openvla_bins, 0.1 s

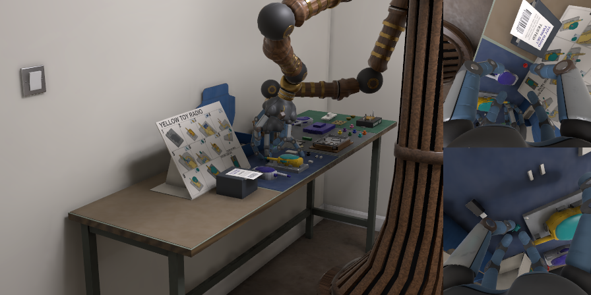R 197 37 2543, -2 99 14, -23 13 -96, 18, tips 0 -19 179, 140 0 161, 0 18 178, -30 0 179. L 169 -22 2242, -33 88 35, -72 0 -69, 80, tips 0 50 179, 50 0 179, 0 -50 179, -50 0 179. Base. Camera 783, -1 -96 -28

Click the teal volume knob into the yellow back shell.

128 128 128 128 128 128 26 128 128 128 128 128 128 127 130 128 128 128 128 128 128 128 128 128 128 104 128 128 128 128 128 128 128 128 128 128 128 128 128 128 128
